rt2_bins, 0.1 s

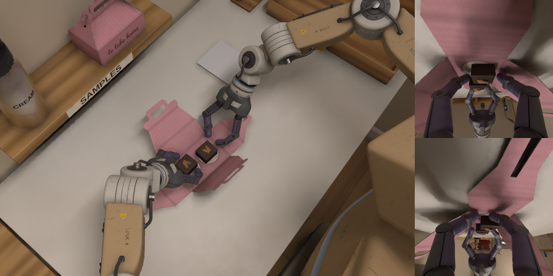R 479 -40 15, 0 62 -79, -100 0 0, 17, tips 0 -17 144, 0 17 145. L 481 67 23, 4 -64 -77, 100 7 0, 49, tips 0 33 146, 0 -33 147. Base. Camera 185 349 1003, 28 -34 -90, -75 -66 2

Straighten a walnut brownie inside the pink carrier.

0 129 128 130 128 128 128 174 128 127 128 128 129 128 128 128 128 128 128 126 174 128 129 128 128 127 128 128 128 128
